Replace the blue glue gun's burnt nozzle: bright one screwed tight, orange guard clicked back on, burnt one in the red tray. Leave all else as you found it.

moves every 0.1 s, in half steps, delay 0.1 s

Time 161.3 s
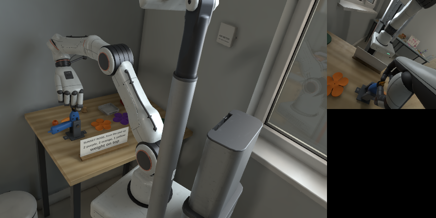C531 R421679521500600500562500422009t525545654i525587656m509563592r486560581l469558574e470594474

R503500496500398498500m500500509r500500506l501499505
R505498497501392496500m499499507r500499504
R507496497501392496500m499499505r500500503l501500502
R504496499500394498500r500500503l501500502
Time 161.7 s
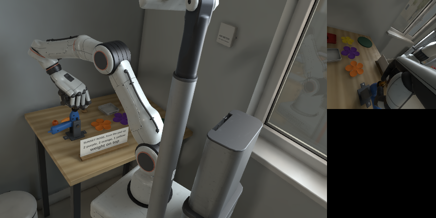C531 R422679520500600499599500490010t525544654i525590656m509562603r486558588l469556580e469588464

R504496499500394500500m500500502r500500503l501500502
R504496499500394500500t499500501r500500503l500500503
R504496501502394500500
R504498503502398500500r500499502l500500502
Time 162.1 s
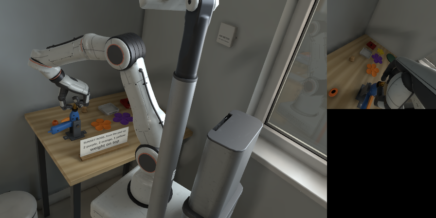C531 R422679521501600499576500565010t524544655i525590657m509562605r486558592l469556583e480576450

R502498500500402500500l501500501
R502496500500402502500
R502496500499404504500
R504496501499408504500
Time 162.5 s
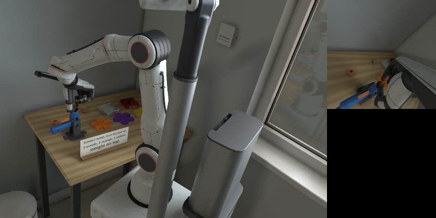C531 R422679521502600499510501599010t524544655i525590657m509562605r486557594l470556584e498568440

R502498500499424504500
R502498500501440504500
R502498502501452504500
R502496502500458502500
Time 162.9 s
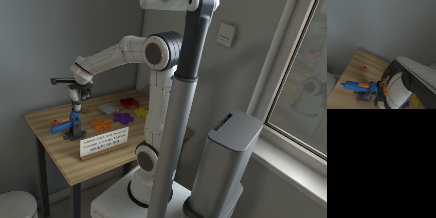C531 R423680521502600499462501592010t524544655i525590657m509562605r486557594l470556584e509566435

R500496500500464502500
R500498500499468504500
R502498500500470502500
R500498502498470502500
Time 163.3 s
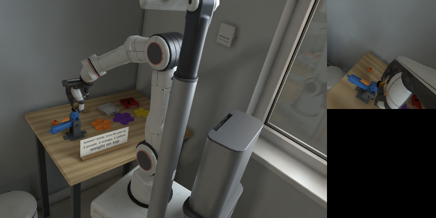C531 R423679522502600500435501576010t524544655i525590657m509562605r486557594l470556584e511566435

R500498502498470502500
R500500500500470502500
R500498500500468502500
R500498500498462502500
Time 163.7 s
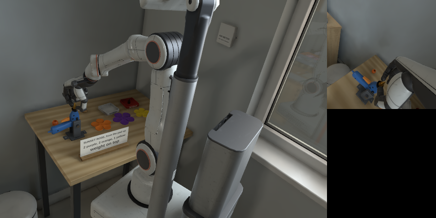C531 R422679522502600500419501558010t524544655i525590657m509562605r486557594l470556584e510566436

R500498500498458502500
R500498500498454502500
R500498500498448502500
R500500500498442502500
